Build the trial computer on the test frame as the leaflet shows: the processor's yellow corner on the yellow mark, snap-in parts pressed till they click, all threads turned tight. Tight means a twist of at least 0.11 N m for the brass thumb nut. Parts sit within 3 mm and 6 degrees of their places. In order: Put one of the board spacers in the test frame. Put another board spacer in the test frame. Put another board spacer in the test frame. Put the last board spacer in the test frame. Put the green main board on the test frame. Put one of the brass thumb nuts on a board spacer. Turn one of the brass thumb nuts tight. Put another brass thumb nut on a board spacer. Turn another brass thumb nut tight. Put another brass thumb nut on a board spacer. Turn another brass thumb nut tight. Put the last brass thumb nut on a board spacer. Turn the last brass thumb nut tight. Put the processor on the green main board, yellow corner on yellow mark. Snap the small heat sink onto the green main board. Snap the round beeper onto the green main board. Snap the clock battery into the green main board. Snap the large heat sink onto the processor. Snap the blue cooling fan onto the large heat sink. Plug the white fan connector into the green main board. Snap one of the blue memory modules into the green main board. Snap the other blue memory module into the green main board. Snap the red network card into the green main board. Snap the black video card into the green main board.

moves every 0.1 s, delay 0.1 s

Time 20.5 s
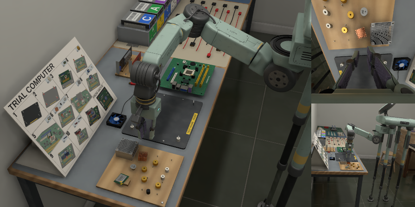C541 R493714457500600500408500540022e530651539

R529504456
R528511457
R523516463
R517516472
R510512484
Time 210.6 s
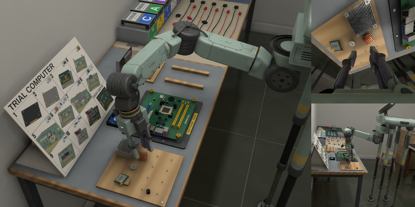C541 R481712438522597489569493572036e520662515

R466506470497491495500
R474514476498493497500
R483520484499495498500
R491519493
R496514498
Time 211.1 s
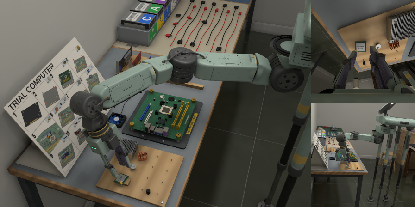C541 R468719426531594489558490581036e518669490

hold
hold
R500500500
hold
hold
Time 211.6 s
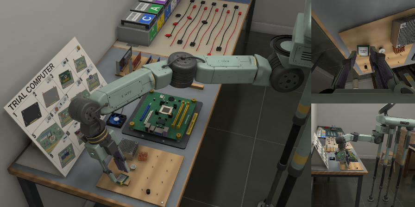C541 R467721426531595489558491581036e518669490

R500502501499501500500
R501504501498501500500
R501505500
R502506499
R502507499
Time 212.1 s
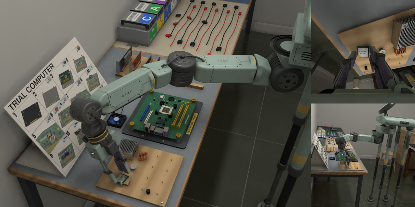C541 R468723426530594487559492581036e518671493

R502507500
R501504500
R501502500
hold
R500500500500500500487
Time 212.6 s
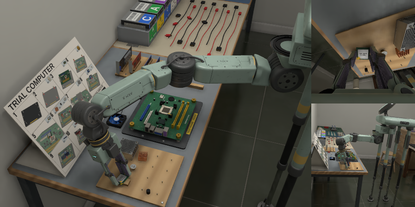C541 R468725426530594487559492581036e518672494

hold
hold
hold
hold
hold
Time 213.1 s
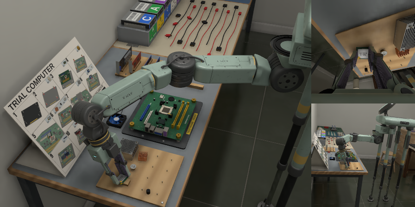C541 R468725426530594487559492581029e518671494

R500501499500500500494
hold
hold
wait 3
R500493500
R501485501
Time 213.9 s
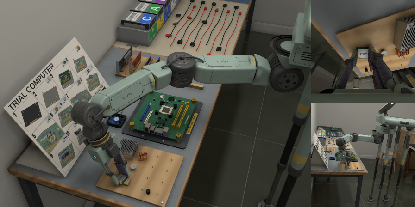C541 R468725426530594487559492581028e518671493

R503473505500500501500
R506468512501499501500
R511474524501497503500
R516486536501496504500
R521495546502495504500
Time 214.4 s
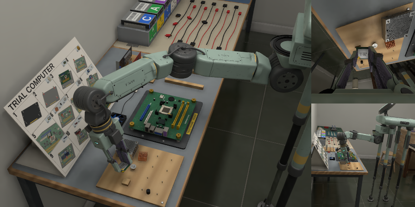C541 R472712433527596489557494582028e519663507

R524499551502495504500e510496562
R525500552502495505500e514498561
R525500552502494505500
R524501551502494505500
R525501552502494505500
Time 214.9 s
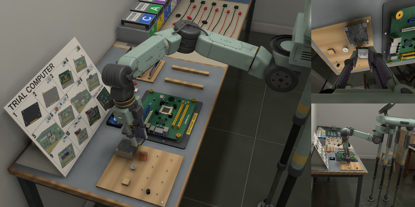C541 R485712459518598494549496587028e528661538

R525500553502494505500
R524500553502494505500
R524500553501494505500
R524500551501494505500
R523501549501495505500e541504541
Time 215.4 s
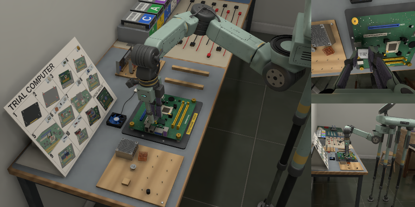C541 R498712486507600498540499592028e547659564

R521503545501495505500e540508536
R516510535501496504500
R511517523501497502500
R505517511
R502514504
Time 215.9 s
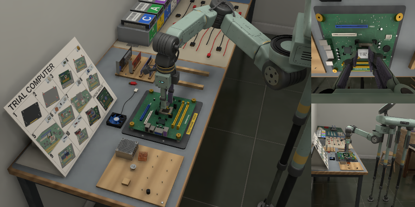C541 R507716504500600500534500594028e561664577

R500507500
hold
R500500500
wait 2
R500501500
R499502501
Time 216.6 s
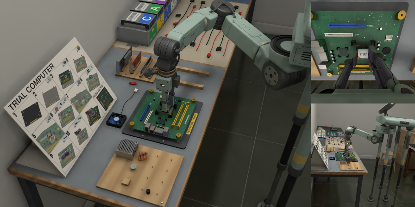C541 R507719505500600500534500594028e562664577

R499503501
R500505500
R500506500
R500505500
R500503500
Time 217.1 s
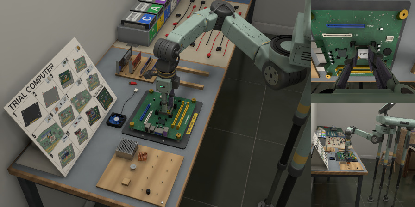C541 R507721505500600500534500594028e562666577

hold
hold
R500501500500500500510
R500500500500500500505
hold
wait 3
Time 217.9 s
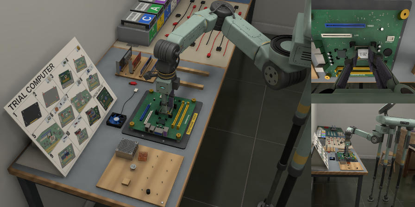C541 R507722505500600500534500594028e561666577

hold
hold
hold
hold
R500493500
R500486499
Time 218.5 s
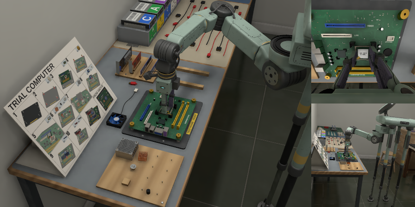C541 R507721505500600500534500594034e562665577

R499480498
R498479495500499500507
R495485486500498500500
R492494475500497500500
R487499463500496500500
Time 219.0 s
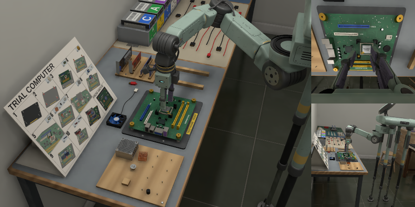C541 R505713499500600500531500595041e557660573

R484500454500494500500
R483500450500494500500e462500465
R483500450500494501500e464501462
R483500449500494501500
R483500450500494501500
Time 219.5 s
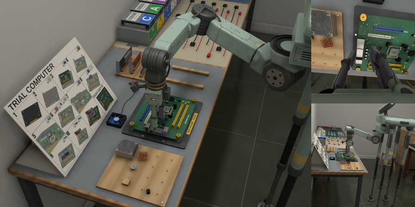C541 R496713474500600500521500598041e537659553

R483501450499494501500
R484503452499494500500
R486510459500495500500
R489516469500496501500
R493516482
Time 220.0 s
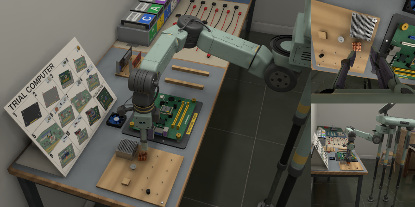C541 R488717451500600501511499599041e525660533

R497512492499499501500
R499507498
hold
hold
hold
R500505500
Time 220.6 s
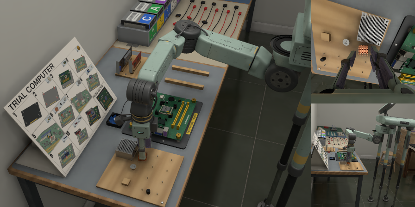C541 R487720449499600500510500599041e524662531

R500510500
R501513500
R501512501
R500508501
R500503500500500499500
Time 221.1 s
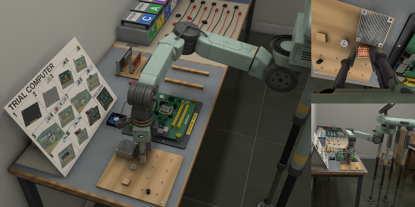C541 R487725449499600500510500599041e524665532

hold
R500500500500500500477
hold
hold
hold
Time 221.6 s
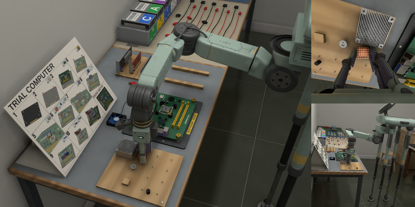C541 R487725449500600500510500599030e524665532

hold
hold
hold
hold
hold
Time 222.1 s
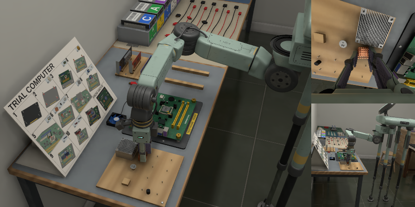C541 R487725449500600500510500599027e524665532

hold
R500491500
R501481501500498500500
R503470508500492500500
R506465518500484500500e508489515
